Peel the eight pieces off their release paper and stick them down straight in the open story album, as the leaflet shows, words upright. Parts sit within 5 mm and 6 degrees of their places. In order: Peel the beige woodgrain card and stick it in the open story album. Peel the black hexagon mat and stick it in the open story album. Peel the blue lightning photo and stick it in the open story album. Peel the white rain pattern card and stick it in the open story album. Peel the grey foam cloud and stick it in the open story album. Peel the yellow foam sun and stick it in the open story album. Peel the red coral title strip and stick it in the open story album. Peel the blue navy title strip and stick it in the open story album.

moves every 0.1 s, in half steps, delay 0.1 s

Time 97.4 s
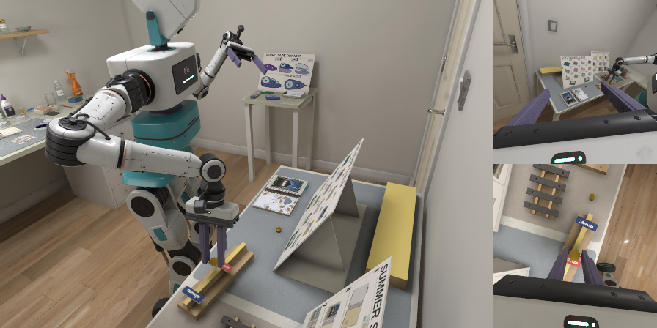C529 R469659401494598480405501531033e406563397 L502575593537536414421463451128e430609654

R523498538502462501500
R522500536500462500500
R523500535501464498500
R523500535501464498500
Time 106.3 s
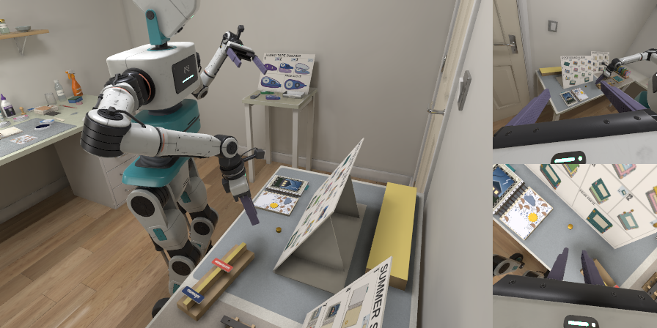C529 R496656440527596502509500400033e424561399 L502575593537535414421463451128e430609653

R470496436498538499500
R470496436498538499500
R471496435500538497500
R468496432500538497500
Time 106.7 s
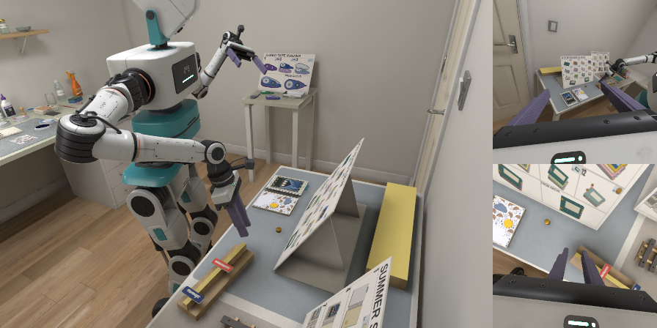C529 R489656426528596494480500402033e411562397 L502575593537535414421463451128e430609654

R466496431498538499500
R466496428498536499500
R466496428498536499500
R470498439498530499500
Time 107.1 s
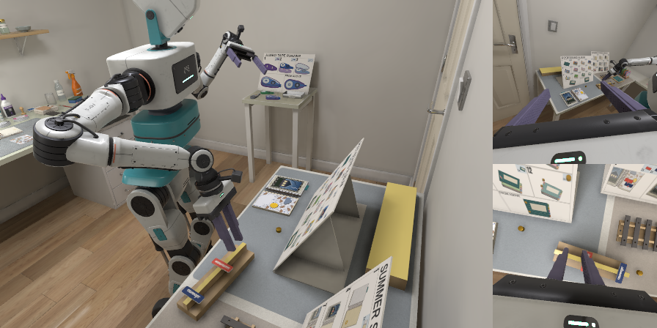C529 R482655411527595486453500412033e399563397 L502575593537535414421463451128e430609654

R477498452498522499500
R486500473500512500500
hold
hold
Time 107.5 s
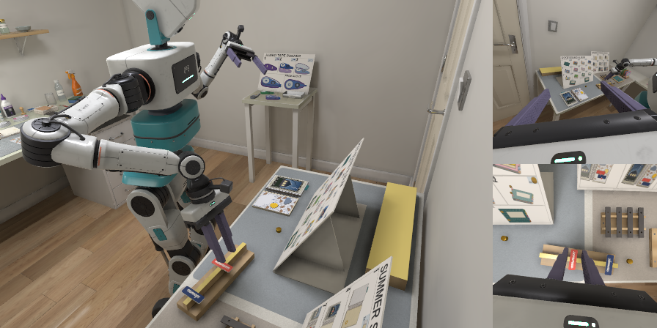C529 R477654402525595483441501419033e392564398 L502575593537535414421463451128e430609654

R502498501497500500500
hold
R502500501500500500500
hold
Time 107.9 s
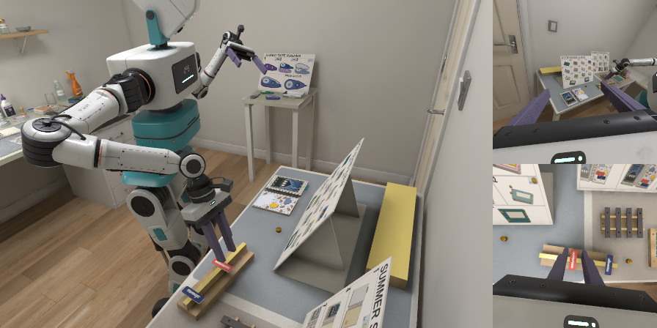C529 R478654402525595481441500419033e392564398 L502575593537535414421463451128e430609654

R500504500
R500522500
R501540498
R501546498
